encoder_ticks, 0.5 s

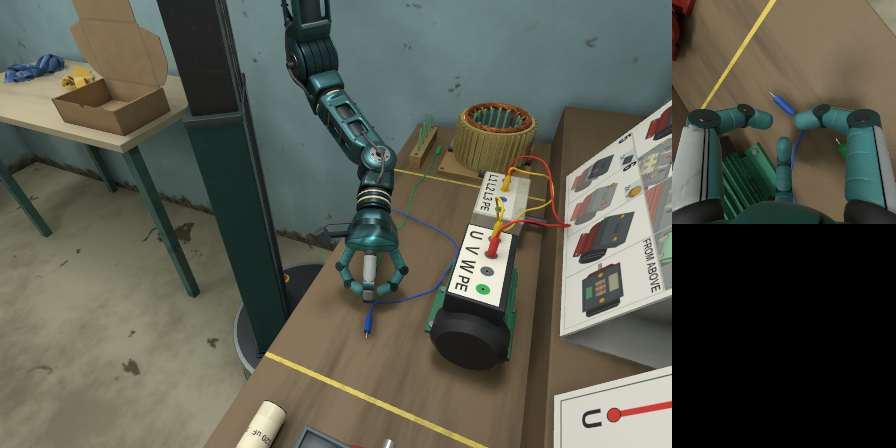R joints 68 -4 72 -86 -36 -79, 118 -392 809, -14 -48 -87, 25 83 -50, 29, tips 0 -23 136, 19 11 136, -20 11 136. Torso joints 813. Base. Camera 14 -813 1355, 9 75 -65, 99 -16 -5
2826,2000,2868,1068,1642,1145,29,0,-23,136,19,11,136,-20,11,136,813,0,0,2048

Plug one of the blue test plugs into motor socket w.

2851,2122,2593,860,1619,1402,29,0,-21,136,19,11,136,-19,11,136,813,0,0,2048
